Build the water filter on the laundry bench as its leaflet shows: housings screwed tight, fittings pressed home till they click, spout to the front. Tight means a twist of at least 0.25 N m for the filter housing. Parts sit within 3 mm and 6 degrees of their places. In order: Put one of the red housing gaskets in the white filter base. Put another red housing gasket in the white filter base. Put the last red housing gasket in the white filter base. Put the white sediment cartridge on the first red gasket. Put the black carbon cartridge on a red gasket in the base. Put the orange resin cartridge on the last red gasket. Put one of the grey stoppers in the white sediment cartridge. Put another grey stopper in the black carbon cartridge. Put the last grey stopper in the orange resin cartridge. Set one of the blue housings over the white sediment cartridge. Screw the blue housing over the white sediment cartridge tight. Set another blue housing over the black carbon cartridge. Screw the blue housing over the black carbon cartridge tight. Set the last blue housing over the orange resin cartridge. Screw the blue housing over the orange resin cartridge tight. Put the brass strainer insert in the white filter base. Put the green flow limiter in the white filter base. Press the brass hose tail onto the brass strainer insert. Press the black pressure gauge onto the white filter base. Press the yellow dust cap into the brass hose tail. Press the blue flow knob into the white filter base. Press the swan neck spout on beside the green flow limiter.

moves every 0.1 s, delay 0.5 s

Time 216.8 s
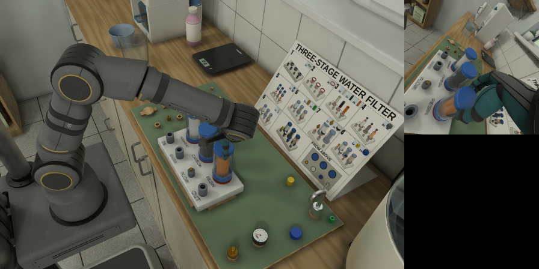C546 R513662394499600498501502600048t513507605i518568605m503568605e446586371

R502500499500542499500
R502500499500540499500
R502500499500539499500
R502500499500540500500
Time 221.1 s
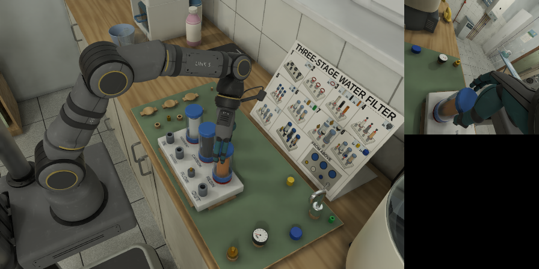C546 R513662392501600501476501403064t512501604i518577605m503578605e453592382

R500500501500436499500
R500500501500440500500
R501499501500447500500
R502498500501454499500
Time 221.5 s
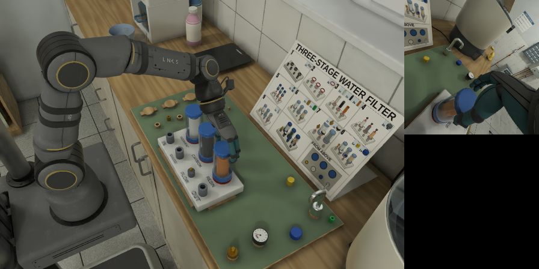C546 R514662393499600501556502417064t512501604i518577605m503578605e438584377

R502498499501460499500
R502499499501462499500
R502500499500461499500
R502500500500460499500
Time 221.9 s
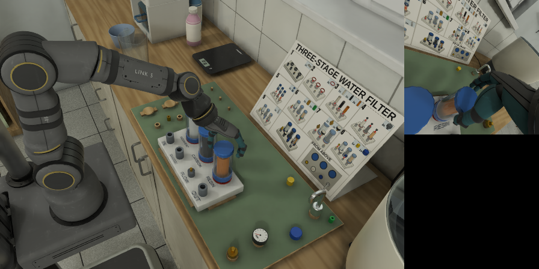C546 R513663393498600500598502478064t512501604i518577605m503578605e424580371

R501499501501458499500
R501498501501452500500
R501499501501443500500
R501499501501435499500
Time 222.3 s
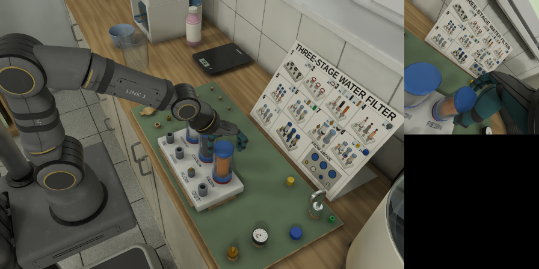C546 R513662393498600500596502527064t512501604i518577605m503578605e421580369

R500500500501431499500
R499500500501430500500
R499501499500430501500e553525503
R499501498500430501500
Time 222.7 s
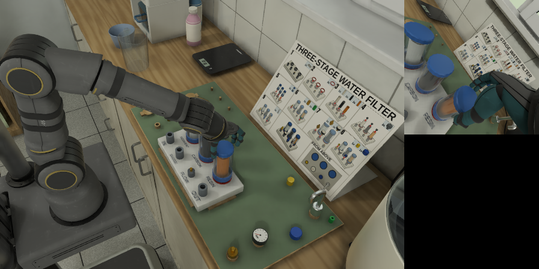C546 R513662393499600499571502571064t512501604i518577605m503578605e426581369

R499501498500430501500
R499500498500437501500
R500500499500447501500
R500500499500464501500
